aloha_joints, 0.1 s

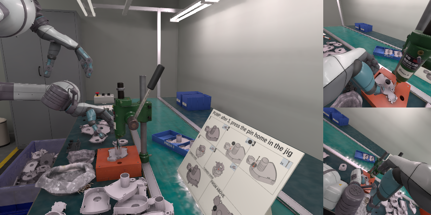R joints 152 39 -77 121 86 -100 81, 600 -38 1172, 0 0 -100, 100 0 0, 119, tips 21 -14 152, 30 130 154, 6 130 155. L joints 115 34 -81 126 33 -105 144, 730 4 913, 48 -38 -79, -63 -78 -1, 59, tips 22 -16 153, 34 -95 155, 9 -96 155. Torso joints 284. Base. Camera 724 -904 1231, 26 94 -23, 96 -27 1
[2.014, 0.587, -1.414, 2.194, 0.571, -1.833, 2.522, 0.50, 0.022, -0.016, 0.153, 0.034, -0.095, 0.155, 0.009, -0.096, 0.155, 2.662, 0.677, -1.338, 2.117, 1.509, -1.745, 1.419, 1.00, 0.021, -0.014, 0.152, 0.030, 0.130, 0.154, 0.006, 0.130, 0.155, 0.284, 0.000, 0.000, 0.000]

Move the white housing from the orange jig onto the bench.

[1.991, 0.548, -1.434, 2.163, 0.525, -1.834, 2.541, 0.39, 0.022, -0.028, 0.152, 0.033, -0.088, 0.154, 0.009, -0.089, 0.153, 2.661, 0.677, -1.338, 2.118, 1.509, -1.745, 1.420, 1.00, 0.021, -0.014, 0.152, 0.030, 0.130, 0.154, 0.006, 0.130, 0.155, 0.284, 0.000, 0.000, 0.000]
